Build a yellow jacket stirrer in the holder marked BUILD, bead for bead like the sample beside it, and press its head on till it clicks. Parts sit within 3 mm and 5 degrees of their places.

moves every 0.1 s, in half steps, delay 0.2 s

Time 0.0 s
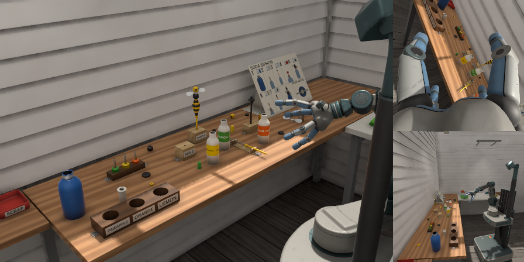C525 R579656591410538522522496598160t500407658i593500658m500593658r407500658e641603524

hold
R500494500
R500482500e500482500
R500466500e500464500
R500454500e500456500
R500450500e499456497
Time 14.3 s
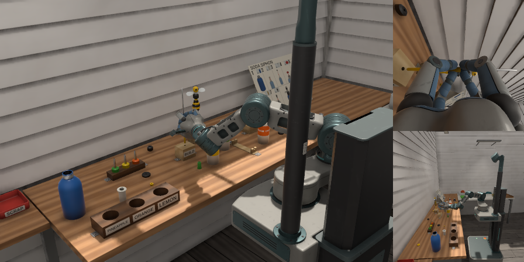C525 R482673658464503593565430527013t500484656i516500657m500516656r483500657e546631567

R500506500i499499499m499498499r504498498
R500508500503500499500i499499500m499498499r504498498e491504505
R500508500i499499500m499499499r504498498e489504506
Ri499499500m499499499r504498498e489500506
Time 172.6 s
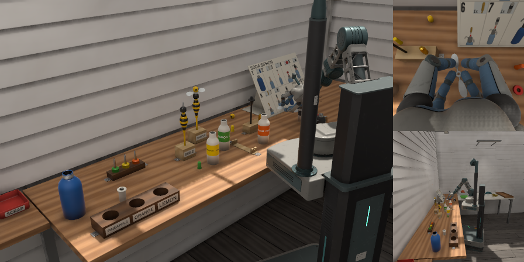C525 R610691737453571553586550510023t500479658i521500657m500521657r479500658e653593658

R439418464500476500500r504500499
R438418463497476501500
R434424461497476501500
R429430459500474500500m500497499
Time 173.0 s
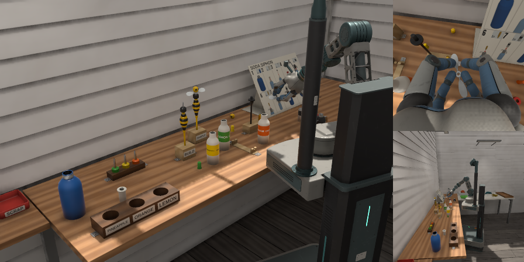C525 R597674729445571545584550524023t500479658i521500657m500521657r479500657e651587647

R425438457500472500500
R422444454500472500500
R418452452500472500500
R415456451499472502500
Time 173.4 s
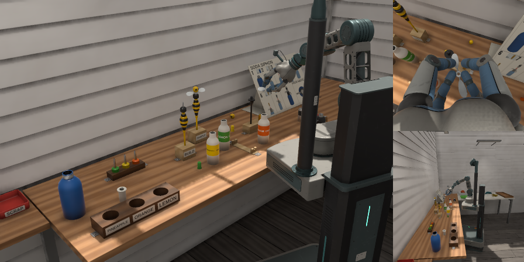C525 R582659720438571533578549539023t500479658i521500657m500521657r479500658e650584641

R413462450499470502500m500497500
R411468449500470500500
R410474446500472500500
R408478445500472500500m500496499
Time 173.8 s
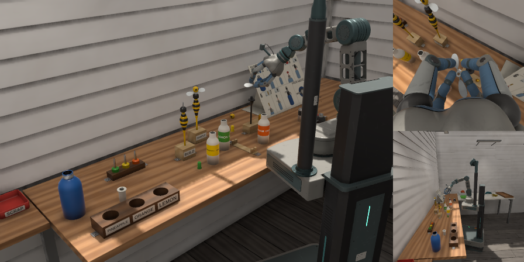C525 R563650708432571519568550555024t500479658i521500657m500521658r479500657e647583641

R409480448499472502500
R409484448499472502500m500496498
R408488445500472500500
R406490445500472500500m500499499r501500500
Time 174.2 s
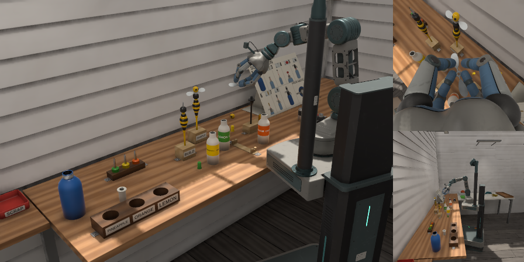C525 R543645697430571505555550567023t500479658i521500657m500521658r479500657e640583647

R406492445499472502500m500502500r498500501e444516536
R407492447499474502500r497500501
R408492445499476502500m500502501
R405492444499476502500
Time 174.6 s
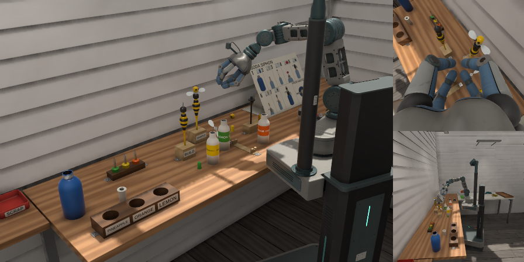C525 R523643684431571490540550577021t500479658i521500657m500519657r481500657e628585654

R406494445502476501500
R408494445502478501500
R409496448499480502500
R413498450499482502500
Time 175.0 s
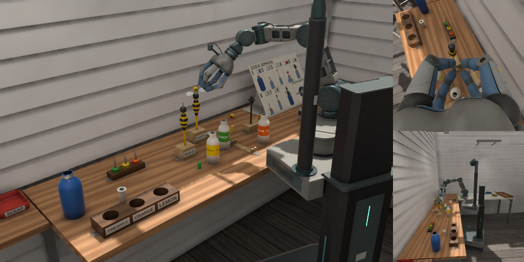C525 R503642672433571478525549583023t500479658i521500657m500521658r479500658e612588661

R428506456500488500500
R444516464500492500500
R459518475e464522501
R472516485501498503500e478516499
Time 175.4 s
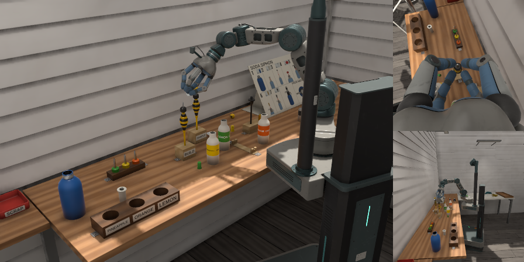C525 R486642662437571470516550585023t500479658i521500657m500521658r479500658e595592664

R486510492
hold
hold
hold
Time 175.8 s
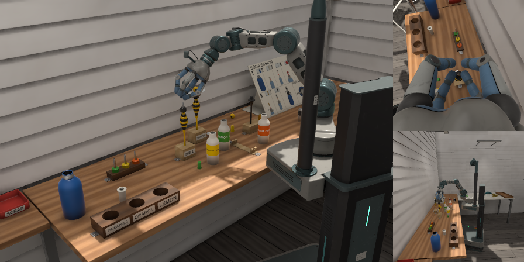C525 R481645658437571469514550586023t500479658i521500657m500521658r479500658e589595664

hold
R511476505500504500500t500494500i506500500m500506500r494500500
R526460512501508498500t500482500i518500500m500518500r482500500
R558478526503510499500t500473500i528500500m500528500r472500500
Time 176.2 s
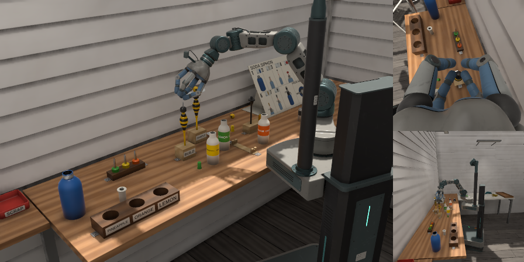C525 R481645659437571469514550586023t500479658i521500657m500521658r479500658e589595664

R583508540503510499500t500478500
R598524546503512497500
R598528546503514497500
R597532544503514497500
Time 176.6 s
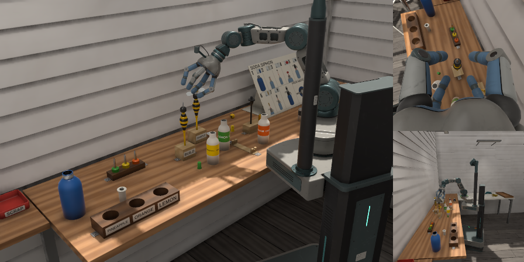C525 R495642665435572476521548585074t500453658i546500658m500546658r454500658e601590662

R598532546503514497500
R597530548504514495500
R593530551504516495500
R590528554504516495500
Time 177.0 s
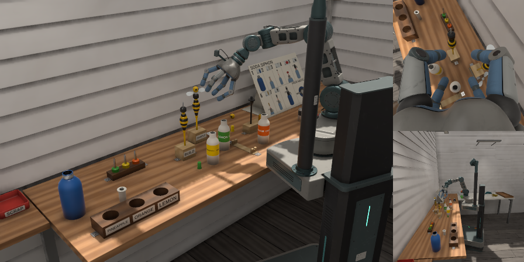C525 R516649676434573485531545584079t500451658i550500657m500549658r450500658e618587657

R587526559504516495500
R581522567504516495500
R573520577503516497500e530508501
R547520589503516497500
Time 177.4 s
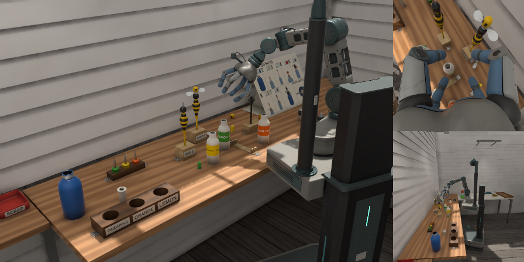C525 R535655688434575495542542581079t500451658i550500657m500549658r450500658e631585653

R517524593504518495500
R475540585506518496500
R445556569505516498500
R428564553505516498500
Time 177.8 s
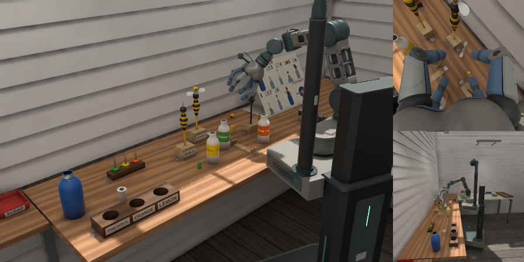C525 R543660707436577506553538576079t500451658i550500657m500549658r450500658e633587656

R419566543505516498500
R415566534505516498500
R414566529505516498500
R413568527505514498500
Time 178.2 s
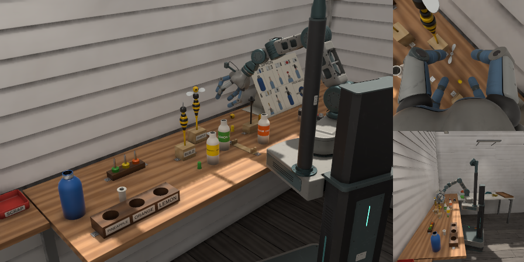C525 R528674718439578514561535571079t500451658i550500657m500549658r450500658e619592666

R416570526505514498500e419548525
R434566521504512500500
R452562514504508500500
R473554506
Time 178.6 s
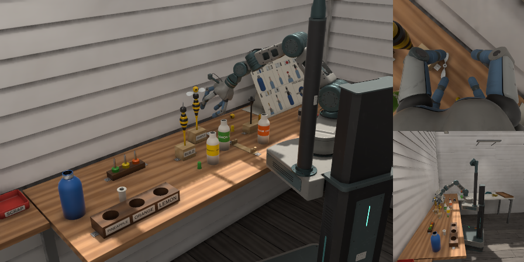C525 R511688725442578522569532565079t500451658i550500657m500549658r450500658e602601674

R489546500502502501500
R498524499502502501500
hold
R499500497
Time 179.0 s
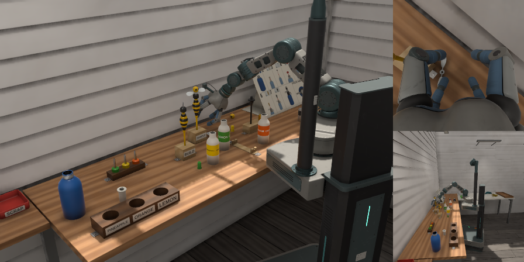C525 R506699726443578525571531563079t500451658i550500657m500549658r450500658e593608677

hold
R500502500
R488512497
R476522496
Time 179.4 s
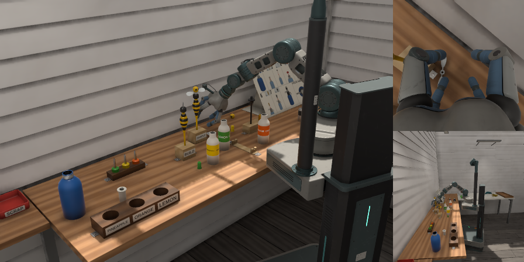C525 R506699726443578526571531563079t500451658i550500657m500549658r450500658e593608676

R472528494
R476528496
R485524495
R493518497
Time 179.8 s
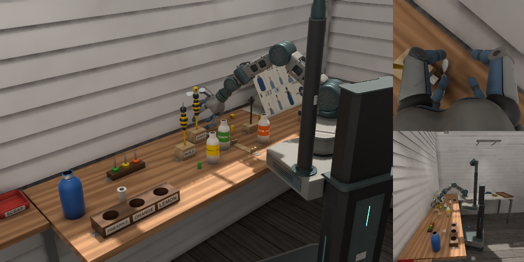C525 R502704725443578526571531563079t500451658i550500657m500549658r450500658e589611677

R498512499
R502508501
R503508503
R507506508
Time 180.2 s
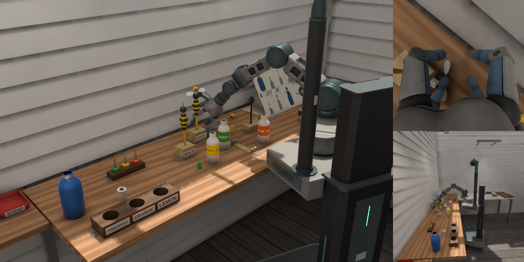C525 R500707725443578526571531563079t500451658i550500657m500549658r452500657e586613678

R511504514r496500501
R516504518
R519504522r495500501
R521504522r494500501
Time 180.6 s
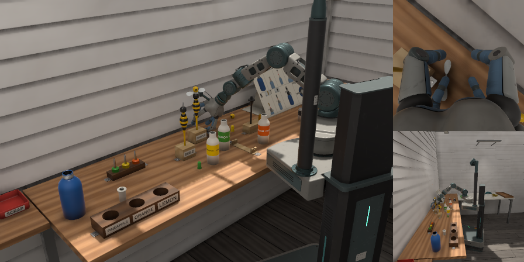C525 R501708726443578526571531563079t500451658i550500657m500549658r453500657e587613679

R520504524
R519504522r493500501
R515504516
R510504511r493500501
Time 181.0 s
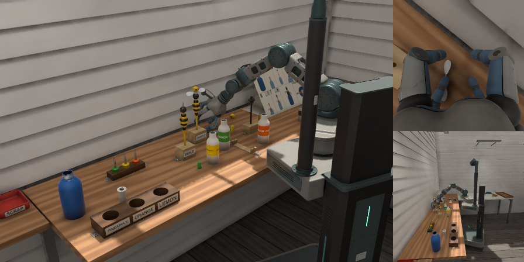C525 R505708731443578526571531563079t500451658i550500657m500549658r453500657e589614681

R506502507r493500501
R505496502r493500501
R512486499r493500501
R518474495e523486488
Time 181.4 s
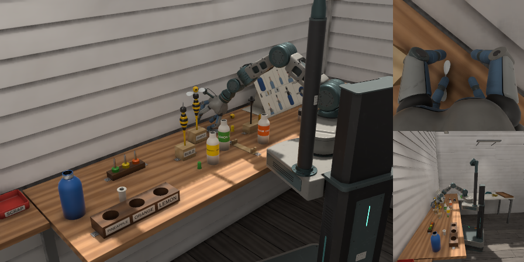C525 R506707733443578526571531563079t500451658i550500657m500549658r451500657e590614682

R524464495r501500500
R527462494r504500500
R517476497r505500499
hold
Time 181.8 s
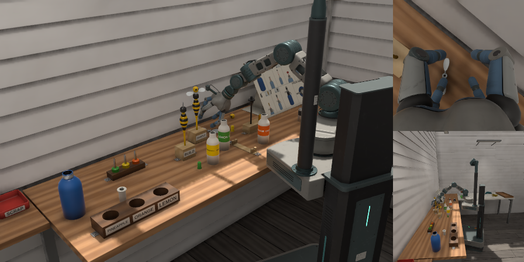C525 R511701732443578526571531563079t500451658i550500657m500549658r446500658e595611680

hold
Rr501500500
R501500498499502502500t500506500i494500500m500493500r506500500
R499504493496510509500t500513500i488500500m500487500r512500500
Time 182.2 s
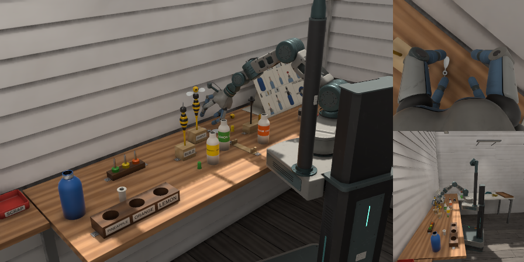C525 R512700732443578526571531563079t500451658i550500657m500549658r450500657e597608679

R497508488494518517500r512500500
R496510485495522520500t500513500i488500500m500487500r512500500
R496508485495522520500t500506500i489500500m500494500r511500500
R495508487493522521500t500506500i495500500m500494500r505500500
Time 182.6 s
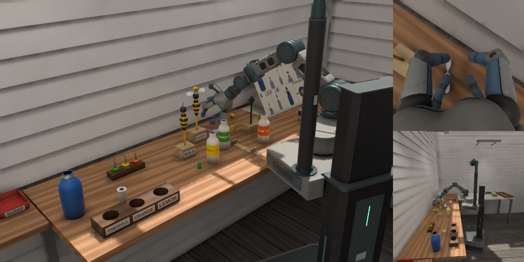C525 R512700730439574529573539556057t500463658i540500657m500538658r461500657e597608678

R496510485493520521500i495500500m500495500r505500500
R495512482496516514500t500504499i497500499m500495499r503500499
R494512480499510508500t500508497i490500497m500489496r510500497
R495508487t500501500i498500500m500499500r501500500
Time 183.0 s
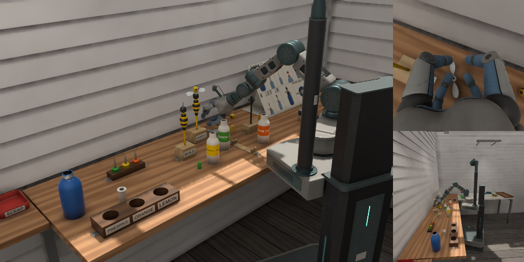C525 R511702727434566536574552542042t500470658i532500657m500531658r468500657e597609675

R498504495t500498501
hold
hold
R503514499
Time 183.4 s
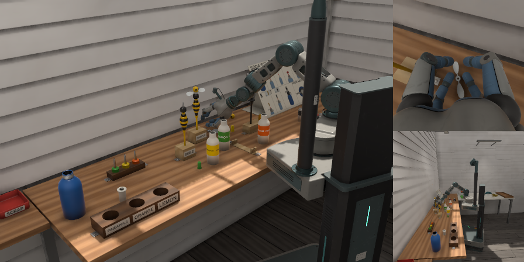C525 R510704725433564537574554540037t500471657i528500657m500528657r471500657e595610673

R503528499
R503532499
R501528498
R501524498
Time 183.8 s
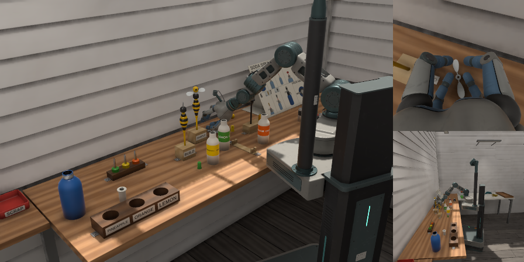C525 R510707725433564537574554540040t500470658i529500657m500529658r470500657e594611674

R498518499
R500514500
R500508500
hold
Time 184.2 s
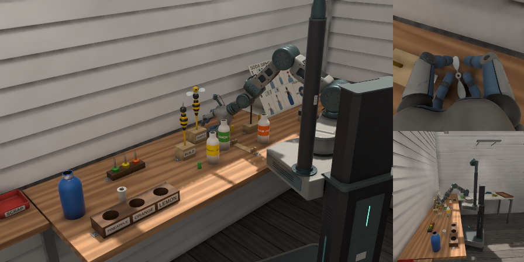C525 R510712724433565537574554540040t500470658i529500657m500529658r470500657e592615675

Rm500501500
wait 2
R502504501t500506499i496500500m500495500r504500500
R503506499
R503506499t500505500i496500500
R503504497t500504500i496500500m500496500r503500501
